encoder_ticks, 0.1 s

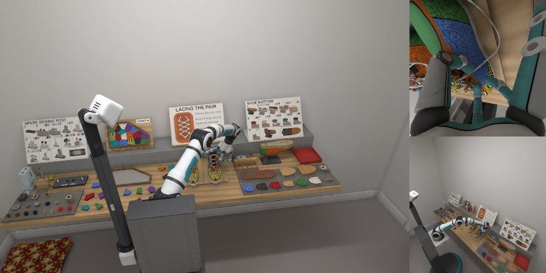R joints 37 56 59 20 76 121, 630 -331 99, 6 37 -93, -96 -23 -15, 32, tips 0 -24 133, 113 -37 129, 14 19 133, -14 19 133, -112 -37 129. Torso joints 692. Base. Camera -838 -131 1203, 85 -6 -53, -10 -99 -5
2474,2688,2723,2273,2914,3426,32,0,-24,133,113,-37,129,14,19,133,-14,19,133,-112,-37,129,692,0,0,2048

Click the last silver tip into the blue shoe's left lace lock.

2472,2691,2732,2275,2900,3421,32,0,-24,133,112,-37,129,14,19,132,-14,19,133,-112,-37,130,693,0,0,2048
